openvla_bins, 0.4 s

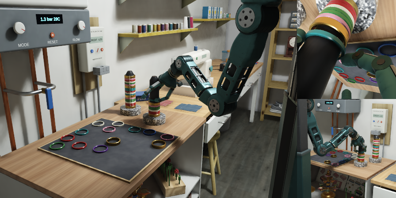R 37 5 1317, -51 83 25, 10 34 -93, 87, tips 0 -70 153, 1 0 146, -73 42 153. Base. Camera 523, 0 -96 -30

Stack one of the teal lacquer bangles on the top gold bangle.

128 134 130 128 128 128 124 128 128 128 128 128 128 128 128 128 128 128 128
